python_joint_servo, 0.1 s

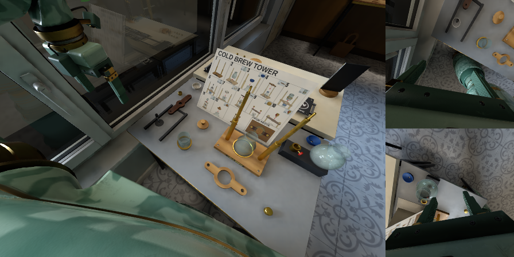R joints 112 80 -95 109 -126 118 -125, 435 -431 246, -2 0 -100, -92 -40 2, 62. L joints 137 85 -101 134 160 -133 101, 329 351 319, -1 0 -100, 0 -100 0, 110. Torso joints 256. Base. Head 22 57. Camera 166 27 557, 51 21 -84, 38 -92 0
right.servo_j([1.954, 1.393, -1.650, 1.897, -2.198, 2.063, -2.175])
right.gripper.move(0.062)
left.servo_j([2.394, 1.485, -1.763, 2.344, 2.786, -2.330, 1.765])
left.gripper.move(0.110)
torso.move(0.256)
base.move(0.000, 0.000, 0.000)
head.move(0.392, 0.988)

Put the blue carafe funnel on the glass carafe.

right.servo_j([1.886, 1.423, -1.528, 1.932, -2.228, 2.108, -2.192])
left.servo_j([2.412, 1.507, -1.723, 2.371, 2.838, -2.371, 1.808])
torso.move(0.230)
